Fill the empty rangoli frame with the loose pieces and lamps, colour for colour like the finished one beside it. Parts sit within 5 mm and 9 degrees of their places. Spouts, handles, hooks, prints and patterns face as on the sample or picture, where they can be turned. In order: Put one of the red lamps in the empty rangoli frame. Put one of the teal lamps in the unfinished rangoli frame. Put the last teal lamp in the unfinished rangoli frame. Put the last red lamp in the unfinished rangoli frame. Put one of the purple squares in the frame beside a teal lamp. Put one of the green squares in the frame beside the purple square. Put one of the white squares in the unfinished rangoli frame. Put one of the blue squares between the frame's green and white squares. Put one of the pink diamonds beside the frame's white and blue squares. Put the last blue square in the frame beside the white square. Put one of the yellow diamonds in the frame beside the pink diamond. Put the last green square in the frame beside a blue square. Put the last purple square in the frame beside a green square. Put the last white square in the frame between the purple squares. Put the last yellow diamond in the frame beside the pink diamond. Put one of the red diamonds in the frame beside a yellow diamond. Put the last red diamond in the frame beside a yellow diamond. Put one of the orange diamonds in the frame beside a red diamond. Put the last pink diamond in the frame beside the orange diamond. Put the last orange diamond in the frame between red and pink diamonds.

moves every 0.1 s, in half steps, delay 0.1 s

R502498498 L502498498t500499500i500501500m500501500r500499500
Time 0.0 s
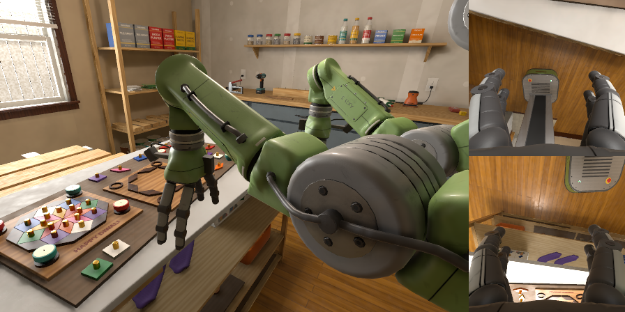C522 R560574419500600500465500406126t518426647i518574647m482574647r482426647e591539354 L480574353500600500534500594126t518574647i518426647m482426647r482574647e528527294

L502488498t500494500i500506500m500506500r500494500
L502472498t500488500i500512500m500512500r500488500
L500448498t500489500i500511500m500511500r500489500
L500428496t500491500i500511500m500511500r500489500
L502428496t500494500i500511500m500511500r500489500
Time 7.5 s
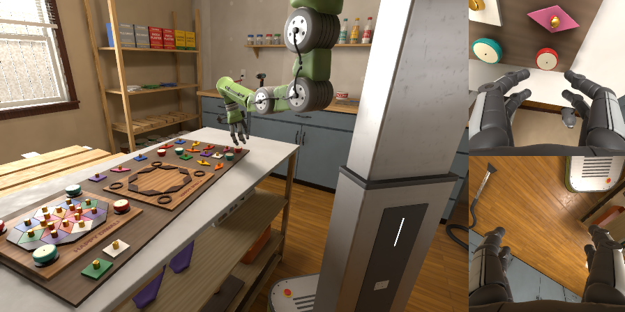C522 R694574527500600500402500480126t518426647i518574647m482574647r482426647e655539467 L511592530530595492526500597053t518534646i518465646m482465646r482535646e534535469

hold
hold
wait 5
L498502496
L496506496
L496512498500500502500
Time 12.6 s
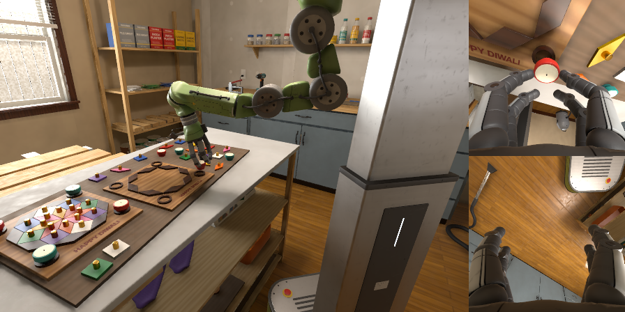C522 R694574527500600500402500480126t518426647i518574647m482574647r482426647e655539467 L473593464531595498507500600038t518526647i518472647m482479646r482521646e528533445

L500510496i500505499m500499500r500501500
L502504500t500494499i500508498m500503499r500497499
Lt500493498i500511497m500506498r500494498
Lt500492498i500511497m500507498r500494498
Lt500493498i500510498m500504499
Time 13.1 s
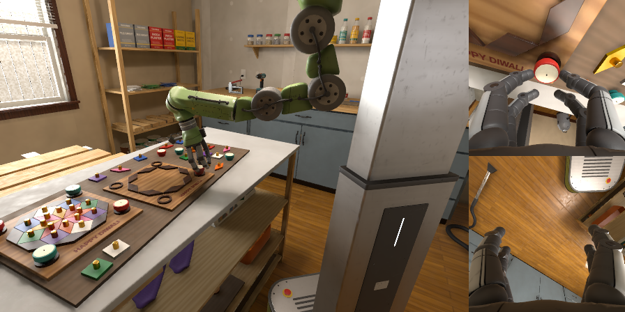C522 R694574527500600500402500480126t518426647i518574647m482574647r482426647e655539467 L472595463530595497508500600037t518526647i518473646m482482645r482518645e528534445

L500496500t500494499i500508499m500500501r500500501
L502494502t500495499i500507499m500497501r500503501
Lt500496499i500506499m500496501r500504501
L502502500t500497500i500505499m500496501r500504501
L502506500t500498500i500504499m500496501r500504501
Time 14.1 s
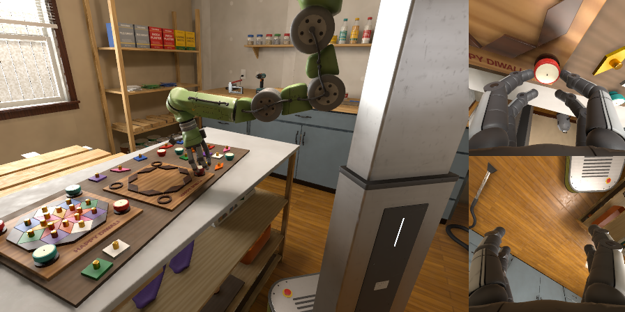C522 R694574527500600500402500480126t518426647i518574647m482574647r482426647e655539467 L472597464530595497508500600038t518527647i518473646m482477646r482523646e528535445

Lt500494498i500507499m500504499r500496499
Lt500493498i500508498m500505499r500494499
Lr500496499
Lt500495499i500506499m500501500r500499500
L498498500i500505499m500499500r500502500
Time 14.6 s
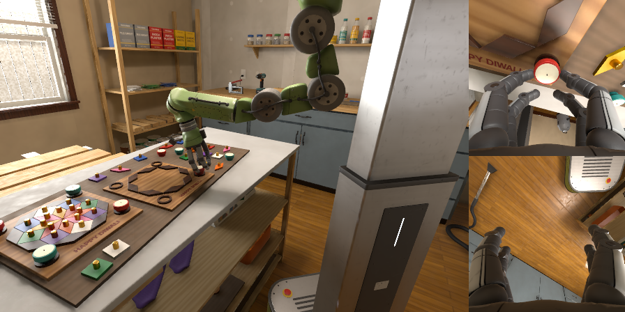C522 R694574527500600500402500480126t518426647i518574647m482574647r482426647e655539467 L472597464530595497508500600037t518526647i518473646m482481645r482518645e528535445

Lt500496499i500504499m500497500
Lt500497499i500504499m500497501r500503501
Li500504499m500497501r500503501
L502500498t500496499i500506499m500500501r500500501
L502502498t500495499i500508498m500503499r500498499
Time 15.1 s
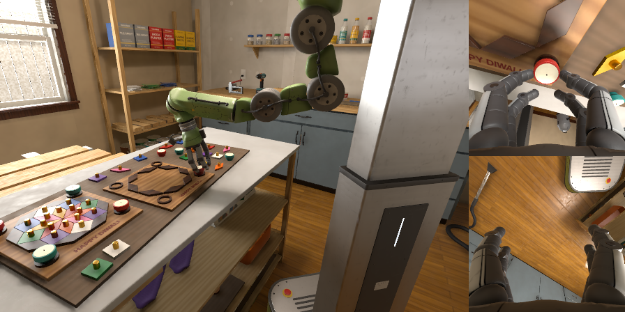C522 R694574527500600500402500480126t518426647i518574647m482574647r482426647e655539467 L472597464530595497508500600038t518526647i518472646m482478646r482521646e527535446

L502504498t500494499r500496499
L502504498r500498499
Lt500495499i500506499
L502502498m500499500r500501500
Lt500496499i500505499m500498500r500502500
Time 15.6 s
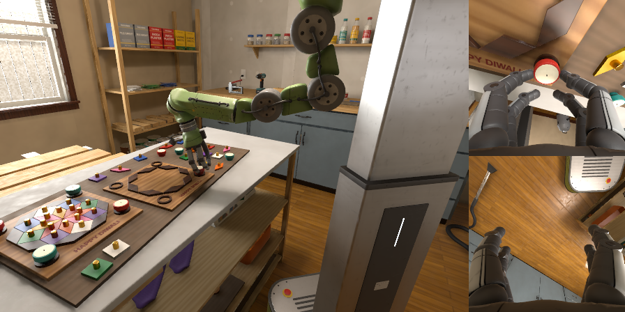C522 R694574527500600500402500480126t518426647i518574647m482574647r482426647e655539467 L472597464530595497508500600037t518526647i518473646m482481645r482519645e528535445

Lt500497499i500504499m500497501r500503501
Lt500498500i500502500m500499501r500501501
Lt500500501i500501500m500501500r500499500
L500500498t500501500i500499500m500501499r500499499
Lt500502499m500500499r500500499
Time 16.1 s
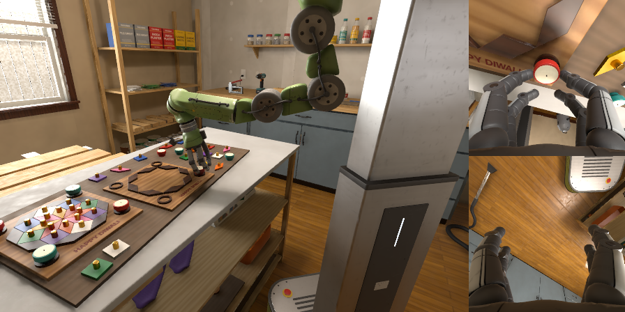C522 R694574527500600500402500480126t518426647i518574647m482574647r482426647e655539467 L472597464530595497508500600039t518527648i518471646m482480645r482520645e528535445

Lt500502500i500498500m500498500r500502500
Lt500503500i500497500m500497500r500503500
Lt500507500i500492500m500488501r500512501
Li500494500m500488501r500512501
Li500497500m500490501r500510501
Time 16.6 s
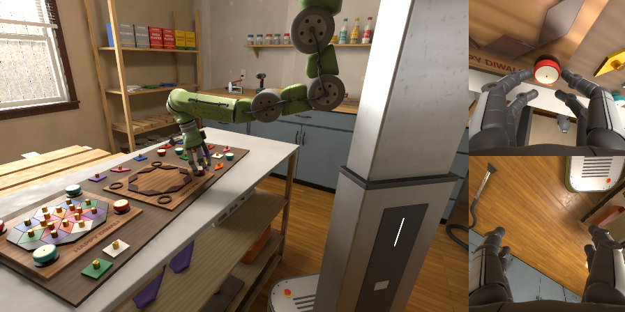C522 R694574527500600500402500480126t518426647i518574647m482574647r482426647e655539467 L472597464530595497508500600050t518533647i518466646m482473645r482527646e528535445

Lt500501500m500495501
L502496498i500501500
L502492498
L502484500m500499500r500501500
L502476502500498500500
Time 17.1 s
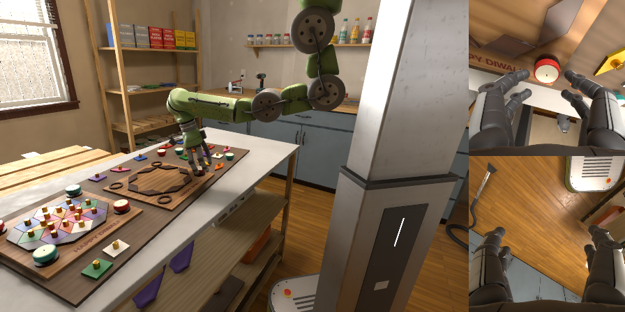C522 R694574527500600500402500480126t518426647i518574647m482574647r482426647e655539467 L472596464530595497508500600053t518535647i518465646m482466647r482533646e528534445

L511474514500498498500
L523476531502496498500
L537484554502494496500
L552492578500492494500
L560496593500490492500
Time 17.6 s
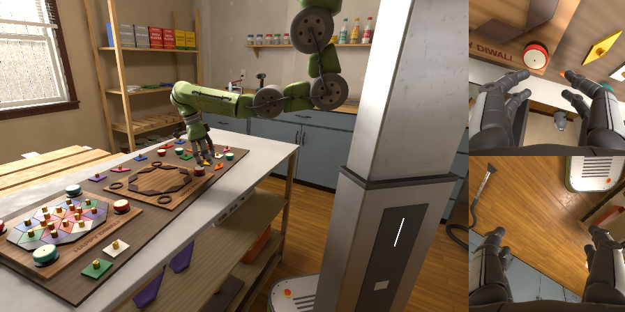C522 R694574527500600500402500480126t518426647i518574647m482574647r482426647e655539467 L480591475533594499503500600053t518535647i518465646m482465647r482534646e531532448

L567498599502488492500
L567500599502488492500
L564504597502490492500e507512524
L554508584502490492500e503504522
L541514564502492494500e503506518
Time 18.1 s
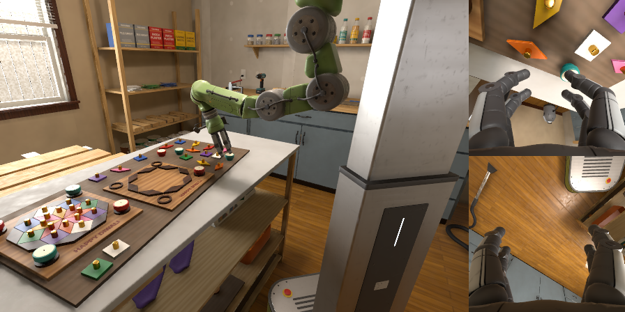C522 R694574528500600500402500480126t518426647i518574647m482574647r482426647e655539467 L495591499538592502495501600053t518535647i518465646m482465647r482534646e533535454

L528514541
L513510519
L504506504502498500500
hold
hold
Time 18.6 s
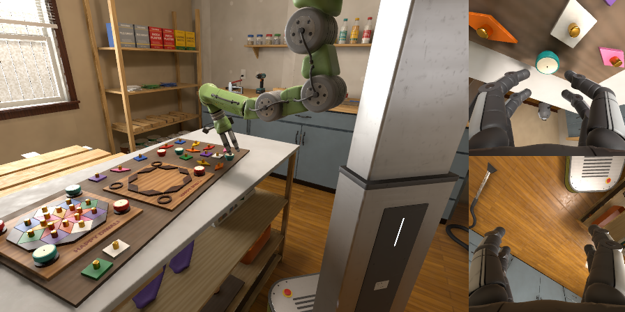C522 R694574527500600500402500480126t518426647i518574647m482574647r482426647e655539467 L500594507540592503491500600053t518535647i518465646m482465647r482534646e534537455

hold
L502506500
L502514500
L500522500502500498500
L500526498
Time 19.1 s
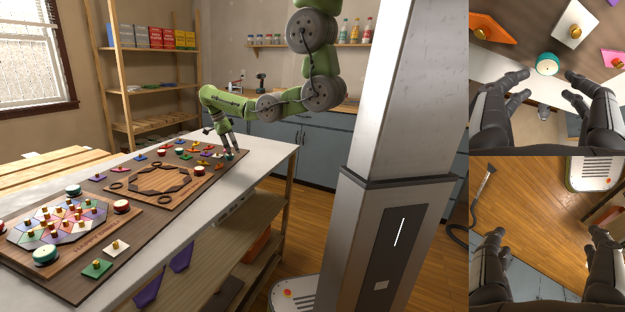C522 R694574528500600500402500480126t518426647i518574647m482574647r482426647e655539467 L501597507541591504491500600053t518535647i518465646m482465647r482534646e534539455

L500522498
L500514498
hold
L502500498
hold
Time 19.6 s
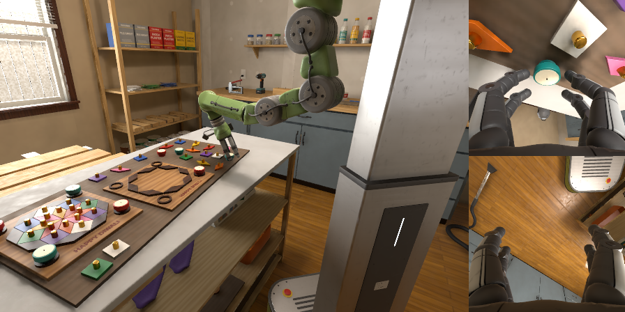C522 R694574527500600500402500480126t518426647i518574647m482574647r482426647e655539467 L500601507541591504491500600053t518535647i518465646m482465647r482534646e534541455

hold
Lt500497500i500503500m500503500r500498500
Lt500495500i500508500m500508500r500495500
Lt500495500i500505500m500505500
Lt500494500i500505500m500505500r500495500
Lt500494500i500505500m500505500r500496500
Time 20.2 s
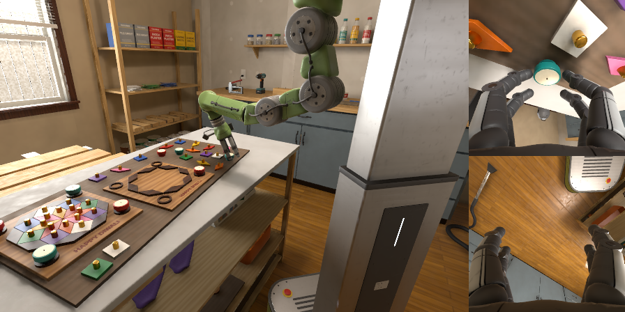C522 R694574527500600500402500480126t518426647i518574647m482574647r482426647e655539467 L501601507541591504491500600043t518530647i518471647m482471647r482530646e534541455

Lr500496500
Lt500498499i500502499m500502499r500498500
Lt500495498i500508498m500506498r500494499
Lt500491497i500513496m500510497r500490497
Lt500490497i500514496m500510497r500489497
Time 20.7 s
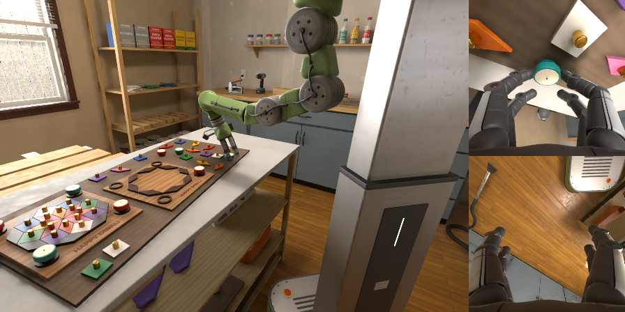C522 R694574527500600500402500480126t518426647i518574647m482574647r482426647e655539467 L501601507541591504491500600037t518526646i518473646m482477645r482524646e534541455

L500498498t500489497i500515496m500508498r500491498
L500490498
L500478498t500490498i500513497m500501500r500499500
L498462492t500492498i500511498m500498501r500503501
L493450482500498500500t500494499i500509499m500495502r500506502
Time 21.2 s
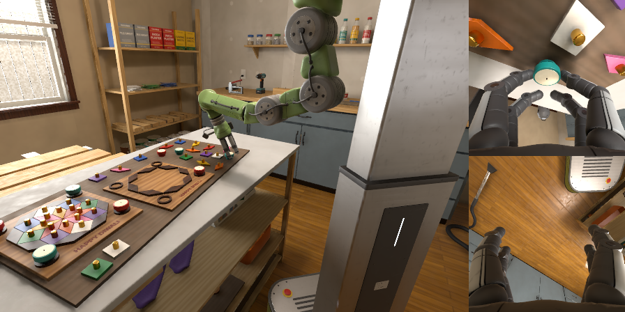C522 R694574528500600500402500480126t518426647i518574647m482574647r482426647e655539467 L500596507541591504491499600036t518526647i518473646m482486643r482515644e534539455

L482452463500494500500t500496499i500507499m500494502r500507502
L469464441498492500500i500506499m500494502r500506502
L456480418498488500500t500497499i500505499m500495501r500505501
L445492400500486500500m500496501
L441500393500486500500t500496499i500506499m500499500r500501500e489490472
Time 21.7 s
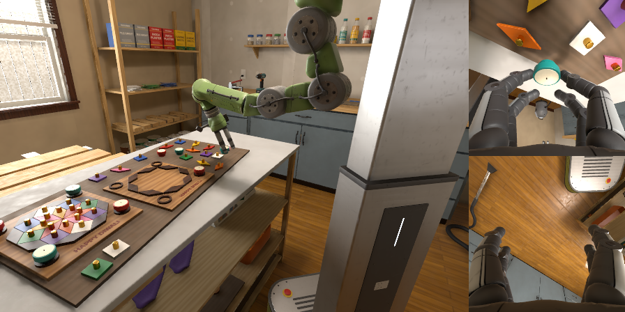C522 R694574527500600500402500480126t518426647i518574647m482574647r482426647e655539467 L492588493540591507484499599038t518527647i518473647m482479646r482522646e534532449

L441502391498486500500t500493499i500509498m500503499r500497499e481492477
L441500391498484500500t500492498i500512497m500506498r500494498
L439500391498484500500t500492498
L439500389498486500500t500493498i500510497m500502499r500498499
L441500389498486500500t500494499i500508498m500498501r500502501
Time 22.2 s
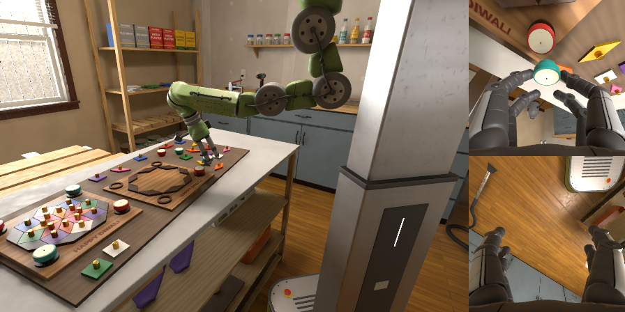C522 R694574527500600500402500480126t518426647i518574647m482574647r482426647e655539467 L475589461539591514468499595037t518526647i518473647m482483644r482518644e526528442

L441500391498484502500t500496499i500507498m500496501r500504501
L439500391498484502500i500506498r500504501
L439498389498484502500t500496499i500505499m500496501r500504501
L441500391498486500500i500506499m500498501r500502501
L447504400498486500500t500494498i500508498m500501500r500498500
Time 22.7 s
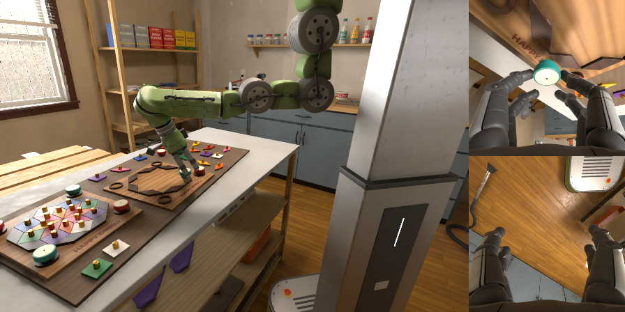C522 R694574527500600500402500480126t518426647i518574647m482574647r482426647e655539467 L460589435537591519456499590037t518526647i518473647m482479645r482523646e511525432

L452510414498488502500i500510498m500503499
L467520439498492502500r500497499
L480526463498496502500i500509498
L491522484
L498514496
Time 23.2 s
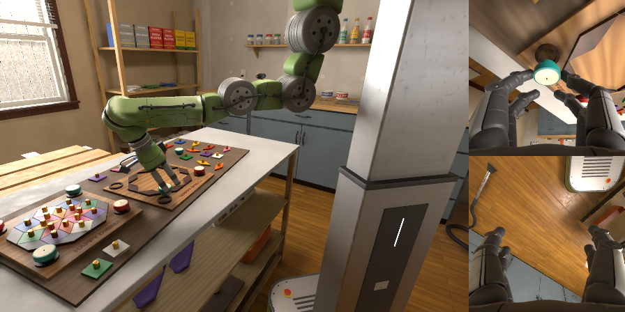C522 R694574527500600500402500480126t518426647i518574647m482574647r482426647e655539467 L451594418536591521449500586037t518526647i518473647m482481645r482520645e502526425

hold
L502502500500500502500
hold
hold
L500498502
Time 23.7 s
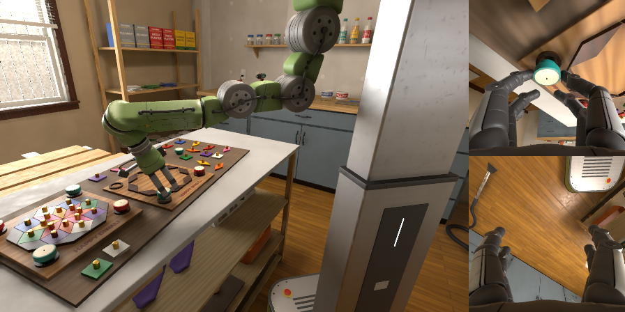C522 R694574527500600500402500480126t518426647i518574647m482574647r482426647e655539467 L451595418535591521449500586037t518526647i518473647m482481645r482520645e502527425

L498500502
L500504502
L502508500
L502510500
L502508500
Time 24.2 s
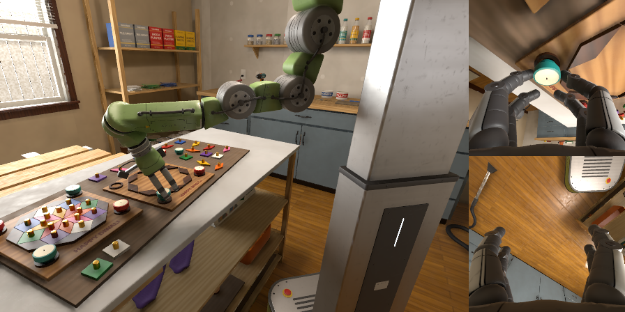C522 R694574527500600500402500480126t518426647i518574647m482574647r482426647e655539467 L450597419535591521449500586037t518526647i518473647m482481645r482520645e502528425

L502506500
L502504500
hold
hold
Lt500495499i500507498
Lt500498500i500502500
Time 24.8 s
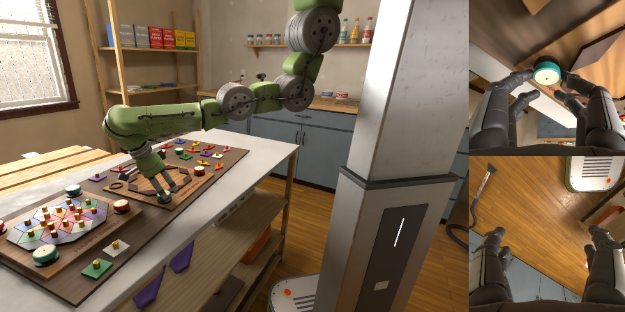C522 R694574527500600500402500480126t518426647i518574647m482574647r482426647e655539467 L450598419535591521449500586041t518528647i518471647m482479645r482522645e502529425

Lt500501500i500499500m500499500r500501500
Lt500501500i500499500m500498500r500502500
Lt500502500i500498500m500497500r500503500
Lt500502500i500498500m500497500r500503500
Lt500506500i500495500m500492501r500508501
Lt500506500i500494500m500489501r500510501
Li500496500m500490501r500509501
Lm500493501r500506501
hold
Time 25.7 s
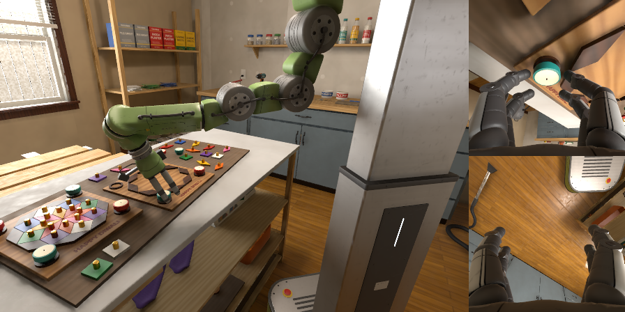C522 R694574527500600500402500480126t518426647i518574647m482574647r482426647e655539467 L450598419535591521449500586052t518534647i518466647m482469646r482532646e502529425

hold
Lr500501500
L502492500m500499500r500501500
L502484500
L502476502500498500500
L502470506498496500500
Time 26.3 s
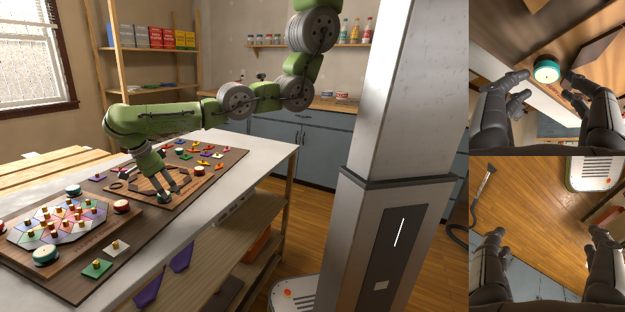C522 R694574527500600500402500480126t518426647i518574647m482574647r482426647e655539467 L450596419535591521448500586052t518534647i518466647m482466646r482534647e502528425

L499468526496490500500
L496474548492482500500
L493486576488472501500
L490494599486464503500e522522543
L491498611484458503500
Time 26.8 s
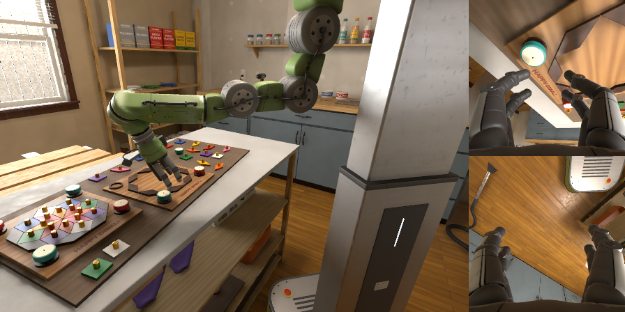C522 R694574527500600500402500480126t518426647i518574647m482574647r482426647e655539467 L449591432531593520435505575052t518534647i518466647m482466646r482534647e506529432

L489496613484456503500
L487498613486454505500
L487500613486454505500
L487500611488454505500
L485498611490452506500
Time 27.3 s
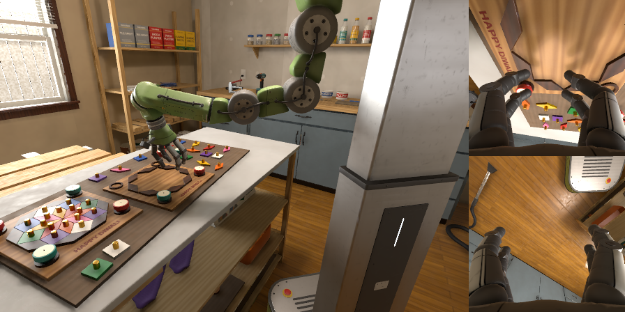C522 R694574527500600500402500480126t518426647i518574647m482574647r482426647e655539467 L444591465519597516408512538052t518534647i518466647m482466646r482534647e508538445

L485500611490452506500
L487500611490452506500
L487500609492452506500
L485500609494452506500
L485500607494452508500
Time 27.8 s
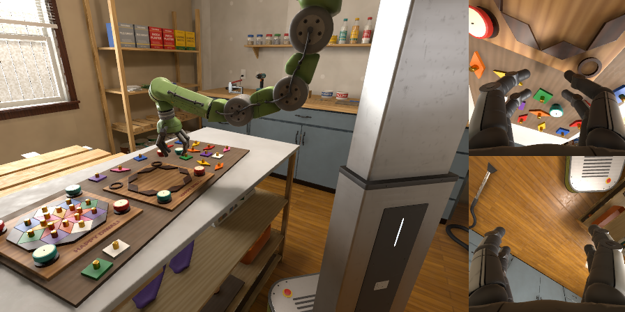C522 R694574528500600500402500480126t518426647i518574647m482574647r482426647e655539467 L440591492509599513400509498052t518534647i518466647m482466646r482534647e505541458

L485500605496452508500
L487502601498454508500
L486506593498458508500
L489512575498466506500
L492514552500474506500
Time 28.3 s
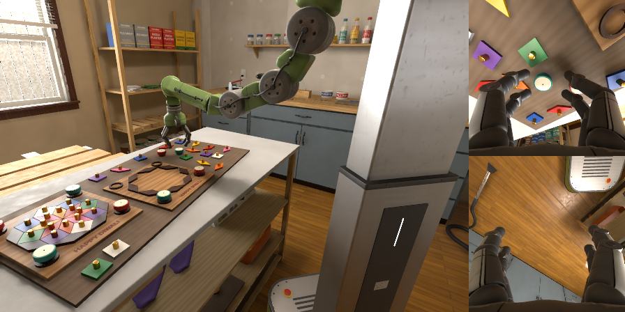C522 R694574528500600500402500480126t518426647i518574647m482574647r482426647e655539467 L436593520498600510409502459052t518534647i518466647m482466646r482534647e502536473

L497512528500484504500
L500506508
L500502500
hold
hold
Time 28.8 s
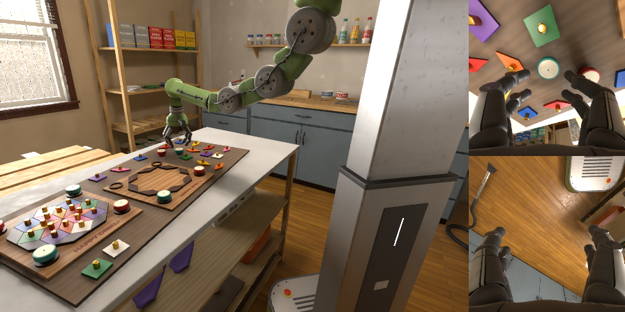C522 R694574527500600500402500480126t518426647i518574647m482574647r482426647e655539467 L435596526495599509413500450052t518534647i518466647m482466646r482534647e501535475

hold
L502506496
L500514496
L500520498
L500522498
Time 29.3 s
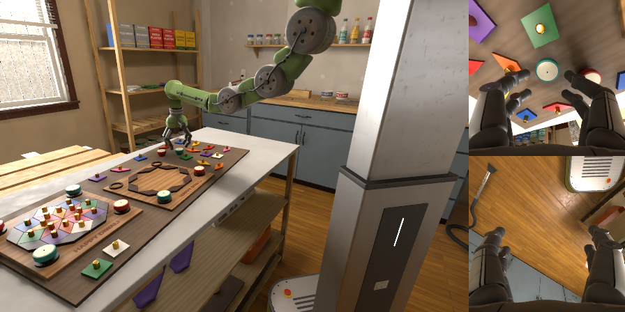C522 R694574527500600500402500480126t518426647i518574647m482574647r482426647e655539467 L435599525495599509413500450052t518534647i518466647m482466646r482534647e501536475

L502520498
L502512498500500502500
L502504500
hold
hold
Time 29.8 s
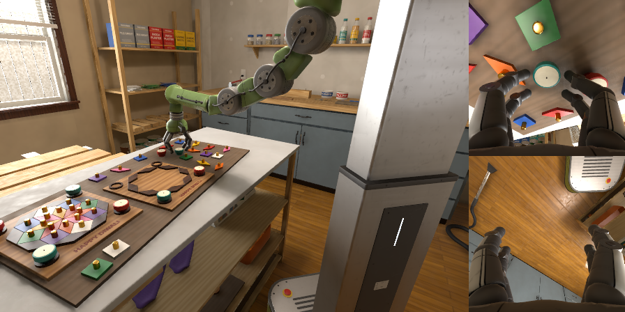C522 R694574527500600500402500480126t518426647i518574647m482574647r482426647e655539467 L435602525494599509413500450052t518534647i518466647m482466646r482534647e501536475

L502498498
hold
hold
hold
L504496498
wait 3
Lt500495500i500505500m500505500r500495500
Lm500510500
Lt500495500i500505500m500505500r500495500
